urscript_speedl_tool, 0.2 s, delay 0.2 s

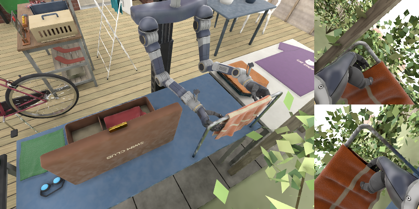R 362 750 473, 95 0 -31, -31 -1 -95, 36, tips 15 21 124, 21 72 125, 4 72 125, -12 73 121, -27 75 109. L 573 683 569, -31 0 -95, -95 0 31, 36, tips 15 -21 124, 21 -72 126, 4 -72 126, -13 -73 122, -28 -75 109. Base. Camera 1806, 2 79 61, 100 -2 0

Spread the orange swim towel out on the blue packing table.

speedl(in_tool([-0.110, -0.011, -0.012, 0.00, 0.00, 0.00]), a=5) # right
rq_move(160) # right
set_thumb([0.000, 0.000, 0.000]) # right
set_index([0.000, 0.000, 0.000]) # right
set_middle([0.000, 0.000, 0.000]) # right
set_ring([0.000, 0.000, 0.000]) # right
set_little([0.000, 0.000, 0.000]) # right
speedl(in_tool([-0.007, 0.000, 0.002, 0.00, 0.00, 0.00]), a=5) # left
rq_move(161) # left
set_thumb([0.000, 0.000, 0.000]) # left
set_index([0.000, 0.000, 0.000]) # left
set_middle([0.000, 0.000, 0.000]) # left
set_ring([0.000, 0.000, 0.000]) # left
set_little([0.000, 0.000, 0.000]) # left
set_base([0.000, 0.000, 0.00])
